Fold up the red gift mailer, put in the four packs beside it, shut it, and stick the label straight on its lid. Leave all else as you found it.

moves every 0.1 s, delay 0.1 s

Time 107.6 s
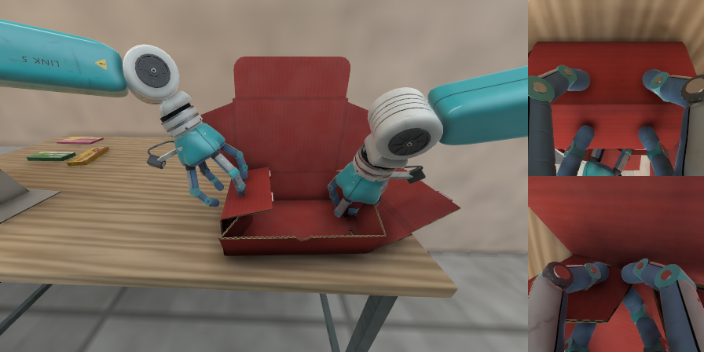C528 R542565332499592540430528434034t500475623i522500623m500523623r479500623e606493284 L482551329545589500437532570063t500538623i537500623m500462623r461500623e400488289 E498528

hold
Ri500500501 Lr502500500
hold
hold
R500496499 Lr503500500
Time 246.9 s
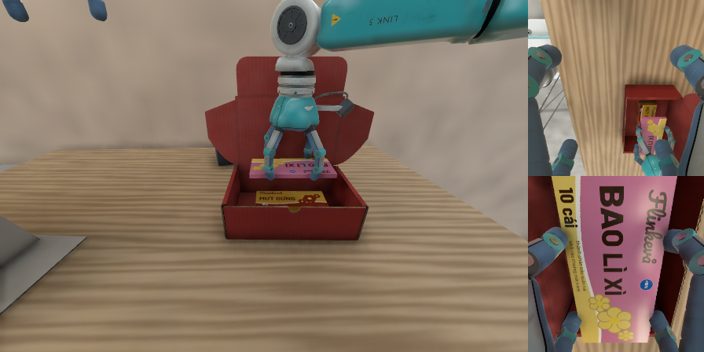C528 R511542336500600500428500431098t500443624i554500624m500555624r443500624e571482295 L440486309501600501430500572113t500563623i563500623m500437623r436500623e379435269 E500528

Ri468490496m499473498r537490496
Ri468490496m499473498r537490496
Ri468490496m499473498r536490496
R500507500i468490496m499473498r536490496
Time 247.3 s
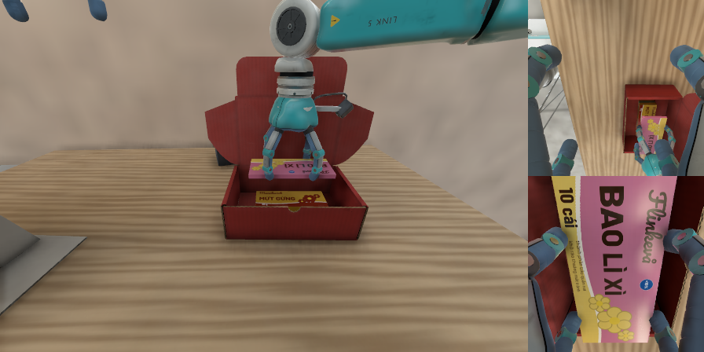C528 R511542336500600500427500431098t500443624i554500624m500555624r443500624e571482295 L440486309501600501430500572113t500563623i563500623m500437623r436500623e379435269 E500528

R500521500i468490496m499473498r536490496
R500530499i468490496m499473498r536490496
R500530499i468490496r536490496
R500525499i468490496r536490496
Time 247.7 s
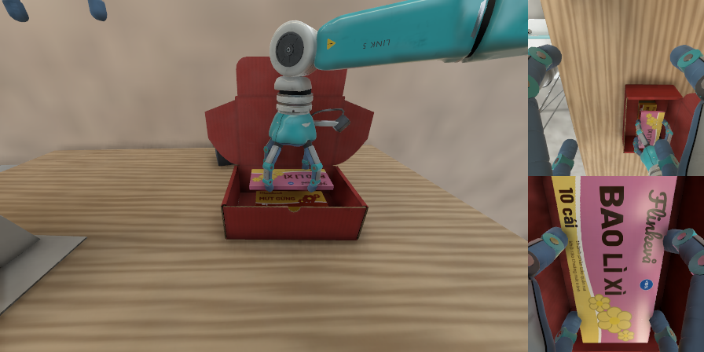C528 R511551336500600500427500431098t500443624i554500624m500555624r443500624e570488294 L440486309501600501430500572113t500563623i563500623m500437623r436500623e379435269 E500528

R500518499i468490496r536490496
R500510499i468490496r536490496
R500503499i468490496m499474498r536489496
Ri468490496r536489496
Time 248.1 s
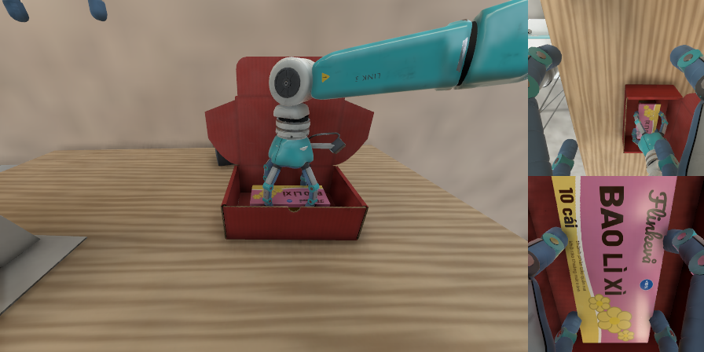C528 R511559336500600500428500431098t500443624i554500624m500555624r443500624e569491293 L440486309501600501430500572113t500563623i563500623m500437623r436500623e379435269 E500528

Ri468490496r536489496
Rt500523500i468492496m500475498r536491496 Lt500499500i499500500r501500500
Rt500511501i485497500m500488500r517497501 L503502504501505500500t500491500i491500500m500508500r509500500
Rt500499500i500500501m500500501r500500501 L508506513501513499500t500488500i488500500m500511500r512500500
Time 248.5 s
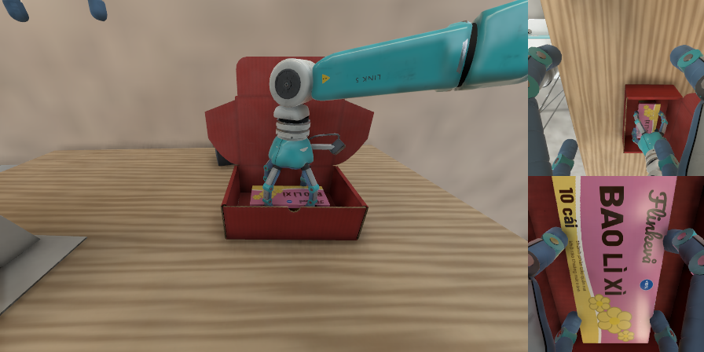C528 R511559336499600500428500431098t500443624i554500624m500555624r443500624e569491293 L440486309501600501431500572112t500562623i563500623m500437623r437500623e379436270 E500528

Rt500499500i502500500m500501500r498500500 L511509519501518499500i488500500m500511500r512500500
Rt500498500i502500500m500502500r498500500 L512510521502519499500t500494500i488500500m500511500r512500500
Rt500497500i503500500m500503500r497500500 L512510520502519499500t500496500i488500500m500511500r512500500
R500498499t500492499i508500500m500508500r492500500 L512510519502519499500t500496500i488500500m500511500r512500500
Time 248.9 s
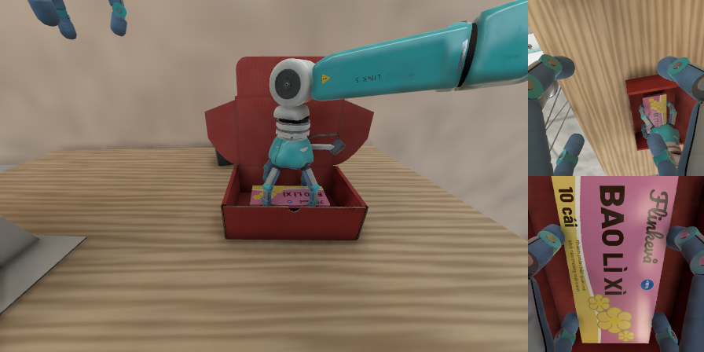C528 R511559336500600500427500431105t500440624i558500624m500558623r440500624e569491293 L445490317503600502452499588087t500551623i548500623m500450624r451500623e384439276 E500528

R500488499t500488498i513500499m500514499r487500499 L512510520502519499500t500495500i488500500m500511500r512500500
R500474499t500491499m500510499 L512510520502519499500t500493500i488500500m500512500r512500500
R500464499t500496500i505500500m500505500r498500500 L512509520502519499500t500492500i488500500m500512500r512500500
R500463499t500501501i501500500 L512510519502519499500t500488500i495500500m500512500r507500500
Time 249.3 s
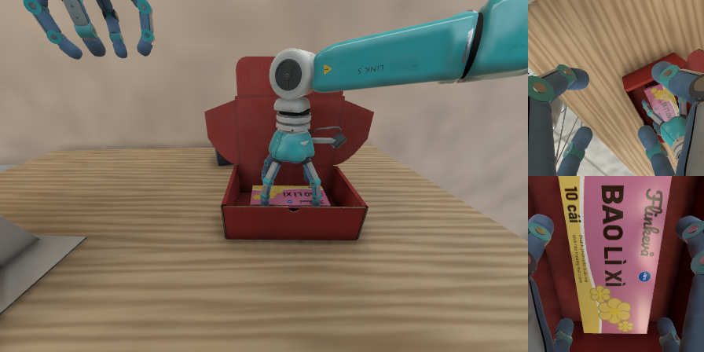C528 R511552336500600501428500431126t500428622i570500623m500570623r427500623e571486294 L450495326505600503479498598068t500544623i535500623m500463624r465500623e390444282 E500528

R500472499i499500500m500499500r503500500 L509507514501514499500t500488500i495500500m500506500r505500500
R499487499 L504502506t500488500i496500500m500505500r504500500
R500496499 Lt500497499i492500498m500508498r508500498
Lt500489496i479500492m500521492r521500492
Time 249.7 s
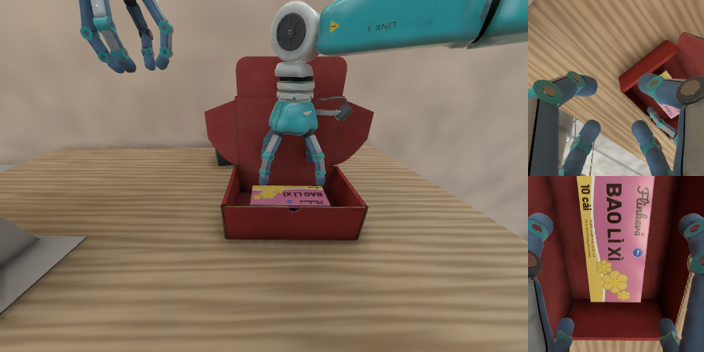C528 R511543336500600501427500431126t500430623i570500623m500569623r430500623e571483295 L454498331507600502495498600045t500530623i528500623m500472624r472500623e393446285 E500528

Lt500497499i496500499m500504499r504500499
L500499499t500489497i490500496m500511496r510500496
Lt500502502i510500504m500490504r490500504
Li509500503m500491503r491500503
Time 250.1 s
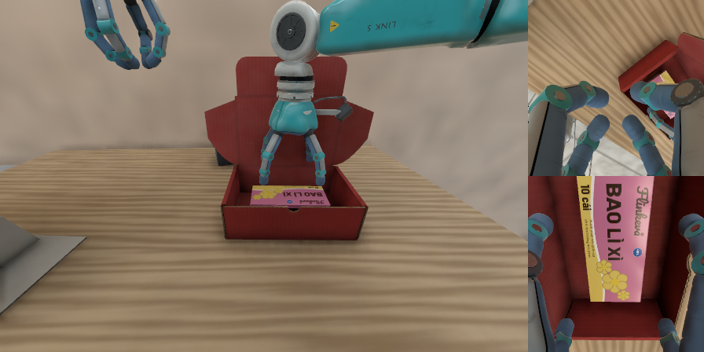C528 R511543336500600500427500431126t500430623i570500623m500569623r430500623e571483295 L454498331507600503495498600025t500522621i517500620m500484620r483500620e393446285 E500528

hold
hold
hold
R501497499500498500500i499500500m500499500r501500500 L500499499500501500500
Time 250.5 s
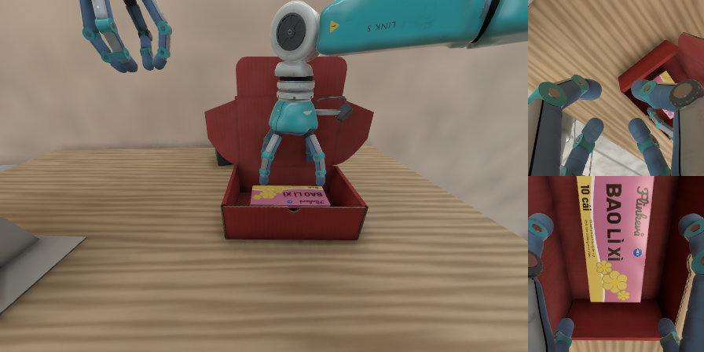C528 R511543336500600500427500431126t500430623i570500623m500569623r430500623e571483295 L453498331507600503494498600039t500527623i526500623m500474623r474500623e393446285 E500528

R507489497500492500500t500509500i491500500m500490500r510500500 L503502504501506499500
R513481496501485501500t500511500i488500500m500488500r512500500 L506505510501510499500
R517477496502481501500t500511500i488500500m500488500r512500500 L508506513501512500500
R519477496501481501500t500507500i489500500m500488500r511500500 L509506513501513500500
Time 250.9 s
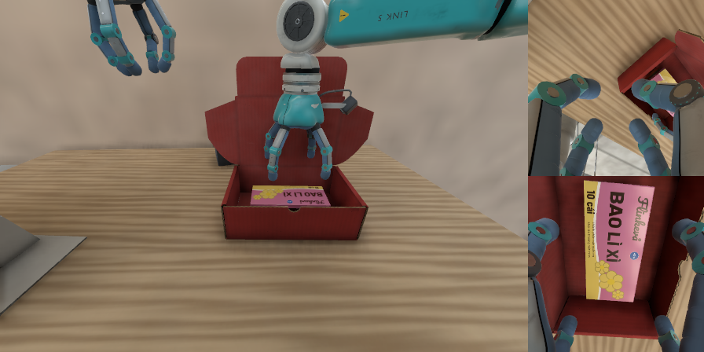C528 R515538335499600501439500421107t500439624i560500623m500560623r440500623e578479294 L455500334508600503504497600040t500527623i526500623m500474623r474500623e396448287 E500528

R521477497501481501500t500505500i488500500m500488500r512500500 L508506513502513499500
R523479498501481501500t500505500i488500500m500488500r512500500 L508506513502513499500
R526480499501481501500t500506500i488500500m500488500r512500500 L508506513501512499500
R528480501501481502500t500507500i488500500m500488500r512500500 L508506513501512499500
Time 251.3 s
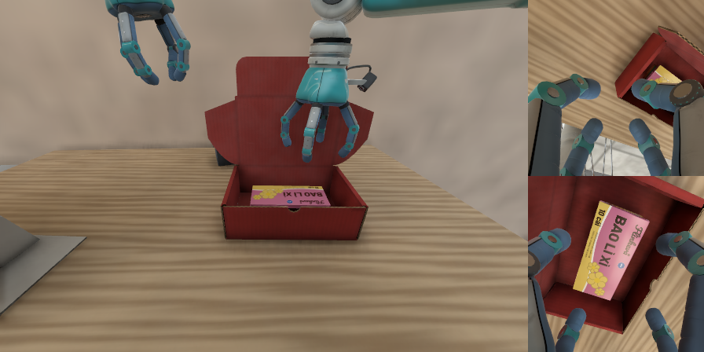C528 R526528334496600503467501406084t500447624i545500623m500545623r455500623e589475292 L459504341510599502526495597040t500527623i526500623m500474623r474500623e401452290 E500528

R529480501501481502500t500509500i488500500m500488500r512500500 L508506513501513499500
R530481501502481501500t500509500i488500500m500488500r512500500 L508506513501513499500
R530481502502481501500t500509500i488500500m500489500r512500500 L508506513502512499500
R530481502501481501500t500511500i495500500m500495500r505500500 L508506513502512500500
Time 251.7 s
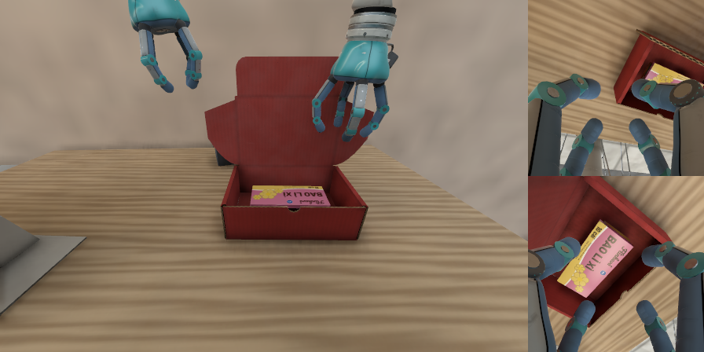C528 R539520335493600504495503400060t500458624i532500623m500531623r468500623e600471288 L463507347512599501543494590040t500527623i526500623m500474623r474500623e407455293 E500528

R530481502501481501500t500512500i495500500m500495500r505500500 L508506513501513500500
R529482503501481501500t500513500 L508506513501513499500
R525484507501481501500t500505498i489500497m500490497r511500497 L508506513502512499500
R520487511502482501500t500504500i498500500m500499500r502500500 L508506513502512499500
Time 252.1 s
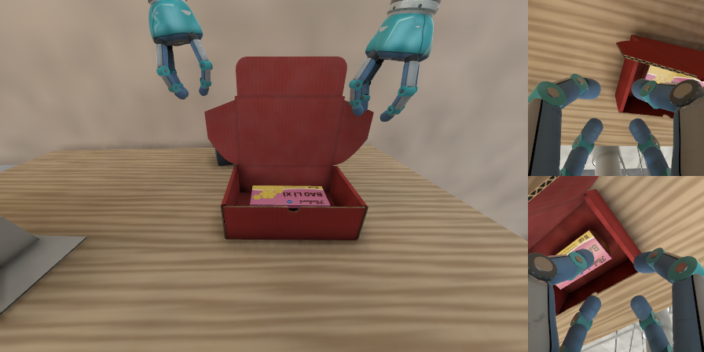C528 R551513337490599502523505403041t500471623i526500623m500526623r474500623e607468284 L466510353513599500560492580040t500527623i526500623m500474623r474500623e415459296 E500528

R514492516502481501500t500502500 L508506513501513499500
R509496520502481501500 L507505512501512499500
R503499524501481501500 L504503507501507500500
R500500527502481501500i501500500r499500500
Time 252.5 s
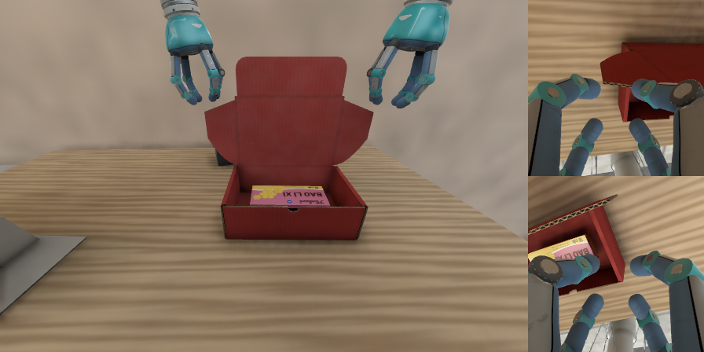C528 R555512344488599502546507411040t500473623i526500623m500526623r474500623e603468286 L469513358514599499571490570040t500527623i526500623m500474623r474500623e423461297 E500528

R499501528502481501500
R499502527502482501500 L500498499
R499501517501489500500
R500500505501496500500
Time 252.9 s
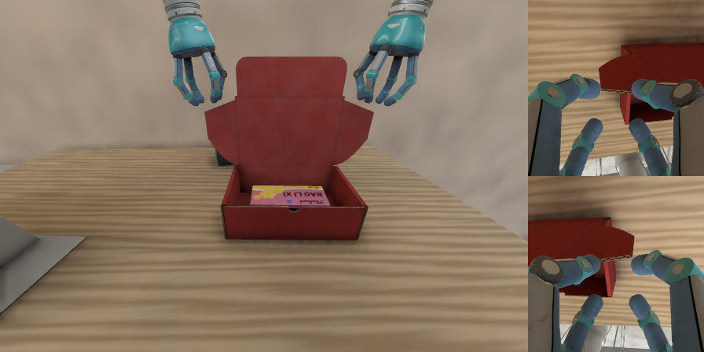C528 R555513356486599500567510427040t500473623i526500623m500526623r474500623e593468291 L469513358514599499571490569040t500527623i526500623m500474623r474500623e423461297 E500528

hold
hold
hold
hold
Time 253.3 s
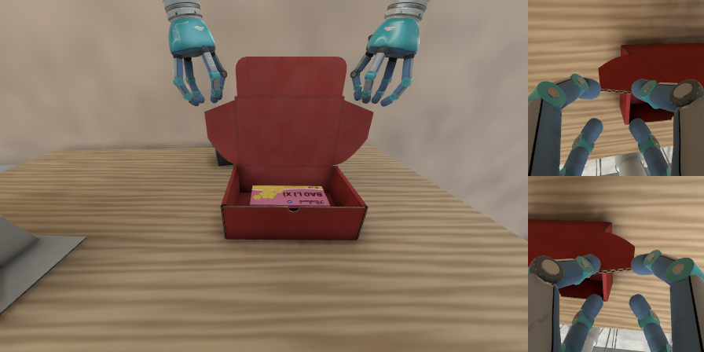C528 R555513357486599500568510428040t500473623i526500623m500526623r474500623e593468291 L469513358514599500571490569040t500527623i526500623m500474623r474500623e423461297 E500528

R499498499
L500498499
hold
hold
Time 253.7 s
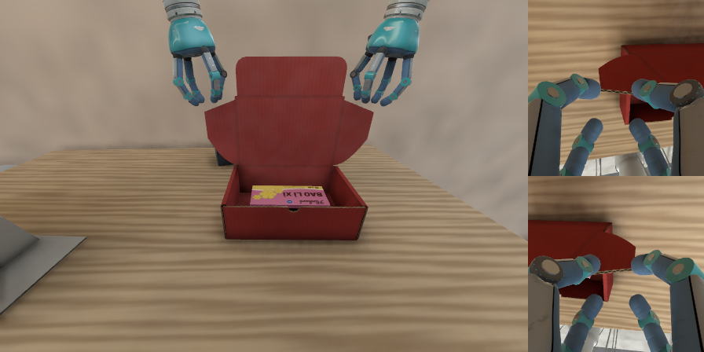C528 R555513357486599500568510428040t500473623i526500623m500526623r474500623e593468291 L469513358514599500571490569040t500527623i526500623m500474623r474500623e423461297 E500528

hold
R500501499t500506500i495500500m500495500r505500500 L501500500t500496500i495500500m500505500r504500500
R499505499500501500500 L501504500
R498512499t500506500i495500500m500495500r505500500 L502512499t500496500m500505500r504500500
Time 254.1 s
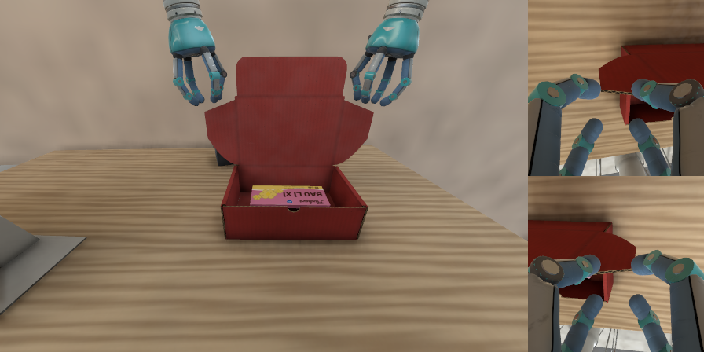C528 R555514357486599500568510428036t500476624i525500623m500525623r475500623e593468291 L470514358514599500571490569036t500525623i525500623m500475623r475500623e424462297 E500528

R498518499t500506500i495500500m500495500r505500500 L502518499t500496500i495500500m500506500r505500500
R497521499t500506500i495500500m500495500r505500500 L503521500t500496500i495500500m500505500
R497520499t500506500i495500500m500495500r505500500 L503520500t500496500i495500500m500506500r505500500
R498512499t500506500i495500500m500494500r505500500 L502512499t500496500i495500500m500506500r505500500
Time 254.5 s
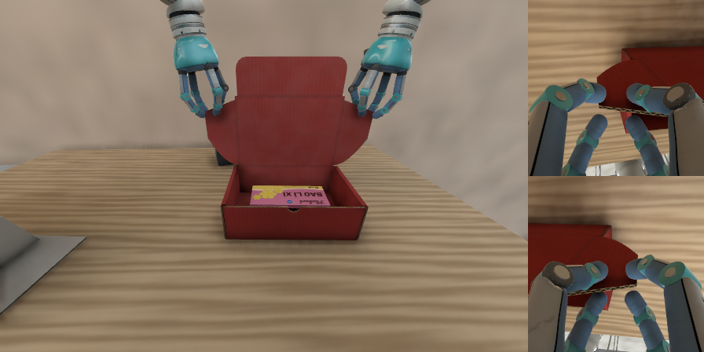C528 R554522357486599500568510427022t500483624i519500623m500519623r481500623e593473291 L471522358514599499571490569025t500520623i519500623m500481623r480500623e424467297 E500528

Rt500506500i494500500m500494500r505500500 Lt500496500i495500500m500506500r505500500
Rt500506500i494500500m500494500r506500500 Lt500496500i495500500m500506499r505500500
Rt500506500i494500500m500494500r506500500 Lt500496500i495500500m500506499r505500500
Rt500506500i494500500m500494500r506500500 Lt500496500i495500500m500506500r505500500
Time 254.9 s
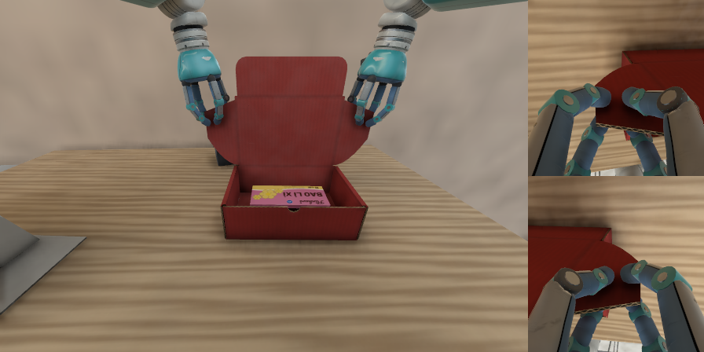C528 R554524357486599500568510427010t500490624i513500624m500513624r487500624e593474291 L471524358514599499571490569014t500515623i514500623m500488623r485500623e424467298 E500528

Rt500502499i494500499m500494499r506500499 Lt500496500i495500500m500505500r505500500
Rt500500499i494500499m500499499r501500499 Lt500496500i494500500m500505500r505500500
Rt500504498i497500499m500496498r503500498 Lt500495500i499500499m500500499r505500500
Rt500515492i483500489m500482489r518500489 Lt500499500r506500500
